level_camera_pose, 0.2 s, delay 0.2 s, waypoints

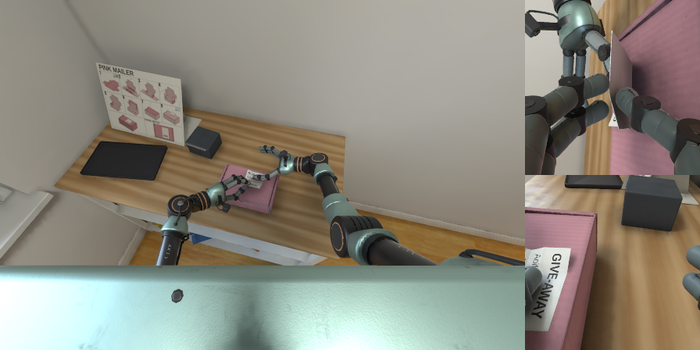R -11 677 454, -93 29 24, 21 -12 97, 110, tips 0 -64 145, 12 63 146, -12 63 147. L -66 645 335, 78 34 53, -12 91 -40, 4, tips 0 11 146, 12 -11 147, -12 -10 147. Base. Head 0 60. Camera 770, 0 86 51, 100 0 0
R497669364407529524521488597110t500500500i500500500m500500500 L484661334578534553488591460004t500500500i500500500m500500500 B500500500 E500500

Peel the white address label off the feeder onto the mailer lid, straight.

R498672363408531525521484597109m500499500 L483661333578534553488591460032t500516499i500488500m500487500
